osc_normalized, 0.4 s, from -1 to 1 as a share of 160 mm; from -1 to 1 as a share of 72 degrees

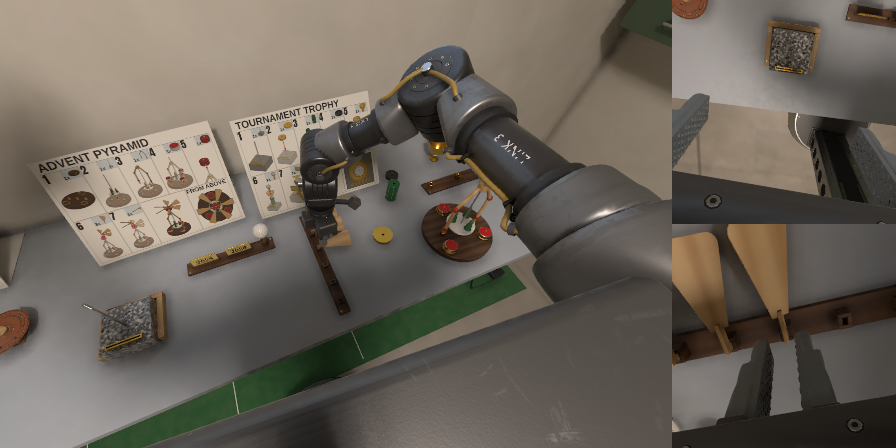R 535 -106 836, -1 3 -100, -100 -9 1, 19. L 471 424 1248, 0 0 -100, 0 -100 0, 110. Base. Head -17 54. Camera 120 -20 1488, 56 -17 -81, -30 -96 0

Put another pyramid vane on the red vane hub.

[-0.003, -0.001, -0.045, 0.000, 0.000, 0.000, 0.66, 0.000, 0.000, 0.000, 0.000, 0.000, 0.000, -1.00, 0.000, 0.000, 0.000, 0.000, 0.000]
